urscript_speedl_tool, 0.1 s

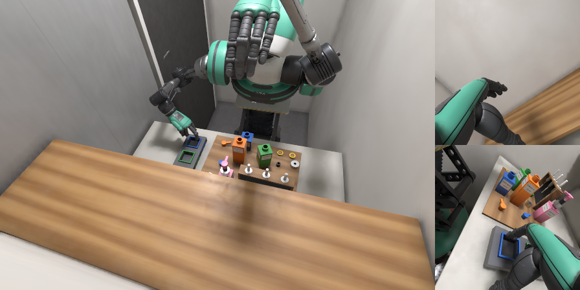R -207 791 705, 0 100 0, 85 0 -53, 96, tips 15 -10 123, 23 99 126, 6 104 125, -10 40 66, -22 39 59. L 25 231 361, -14 87 -48, 24 50 83, 96, tips 15 12 123, 21 -106 124, 4 -106 125, -13 -107 122, -28 -104 102. Base. Camera 855, -6 78 62, 100 8 0

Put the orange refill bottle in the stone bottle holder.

speedl(in_tool([0.000, 0.004, 0.004, 0.00, 0.00, 0.00]), a=5) # right
rq_move(0) # right
set_thumb([0.000, 0.000, 0.000]) # right
set_index([0.000, 0.000, 0.000]) # right
set_middle([0.000, 0.000, 0.000]) # right
set_ring([0.000, 0.000, 0.000]) # right
set_little([0.000, 0.000, 0.000]) # right
speedl(in_tool([0.000, 0.000, 0.000, 0.00, 0.00, 0.00]), a=5) # left
rq_move(0) # left
set_thumb([0.000, 0.000, 0.000]) # left
set_index([0.000, 0.000, 0.000]) # left
set_middle([0.000, 0.000, 0.000]) # left
set_ring([0.000, 0.000, 0.000]) # left
set_little([0.000, 0.000, 0.000]) # left
set_base([0.003, -0.003, 0.00])
